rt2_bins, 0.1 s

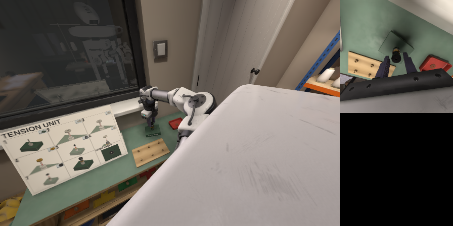R 669 -405 91, 0 0 -100, 23 -97 0, 36. Base. Camera 225 -66 609, 50 -60 -62, -76 -64 0

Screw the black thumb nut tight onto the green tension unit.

0 128 128 128 128 128 128 165 128 128 128
